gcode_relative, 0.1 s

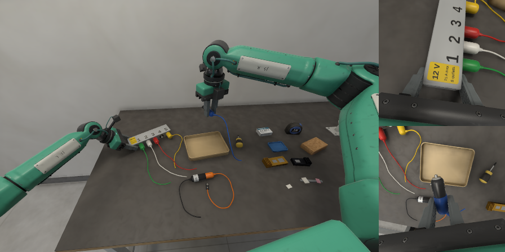R 580 -226 247, -1 0 -100, 26 -97 -1, 22. L 720 118 16, 20 -63 -75, -95 -30 0, 60. Camera 138 -22 586, 73 -20 -65, -26 -96 0

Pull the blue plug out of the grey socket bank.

T1 G91 G1 X0.0 Y0.0 Z0.0 A0.0 B0.0 C0.0 S0.0
T2 G91 G1 X0.0 Y0.0 Z0.0 A0.0 B0.0 C0.0 S49.8
